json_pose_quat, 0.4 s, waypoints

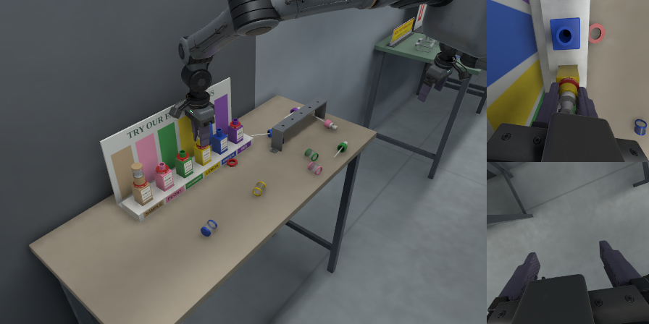R 300 -237 933, 19 -6 -98, 25 -96 11, 94. L 338 647 932, 0 0 -100, -97 -24 0, 29. Base. Camera -647 919 1611, 73 -31 -60, -39 -92 0
{"right": {"position": [0.300, -0.237, 0.933], "rotation": [0.043, 0.986, 0.133, 0.091], "gripper": 0.094}, "left": {"position": [0.338, 0.647, 0.932], "rotation": [0.001, -0.786, 0.618, 0.001], "gripper": 0.029}, "base": [0.000, 0.000, 0.000]}

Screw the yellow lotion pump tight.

{"right": {"position": [0.299, -0.238, 0.933]}, "left": {"position": [0.337, 0.648, 0.932], "rotation": [0.002, -0.667, 0.745, 0.000], "gripper": 0.044}}
